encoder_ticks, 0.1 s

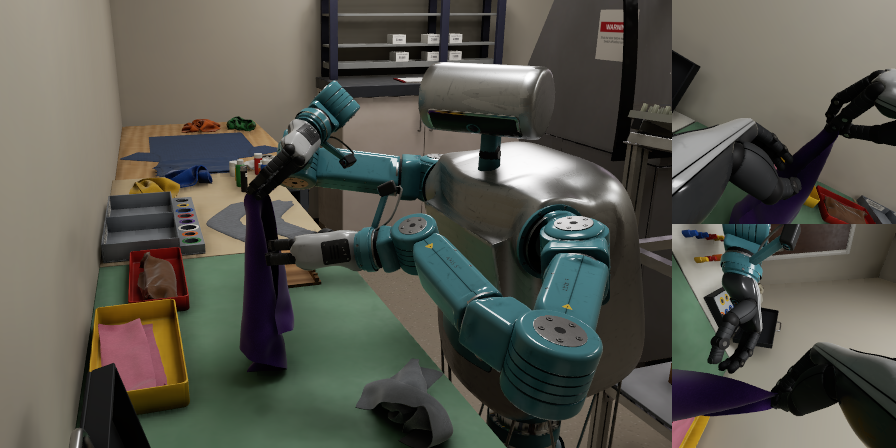R joints 107 21 -55 115 55 -78 2, 533 18 320, 74 4 -67, 20 94 27, 0, tips 13 39 125, 21 48 125, 4 50 127. L joints 94 55 -73 143 25 -59 151, 501 53 236, 32 -91 -26, -94 -33 0, 21, tips 15 -29 124, 21 -65 125, 4 -65 125. Torso joints 190. Base. Camera 701 1020 589, -27 -91 -31, -96 28 0
3268,2289,1423,3355,2671,1158,2066,0,13,39,125,21,48,125,4,50,127,3121,2676,1217,3676,2332,1381,3769,21,15,-29,124,21,-65,125,4,-65,125,190,0,0,2048

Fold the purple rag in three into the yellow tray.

3268,2289,1423,3355,2671,1158,2067,0,17,63,116,19,35,119,5,40,122,3119,2641,1216,3670,2320,1354,3774,21,15,-29,124,21,-65,125,4,-65,125,190,0,0,2048
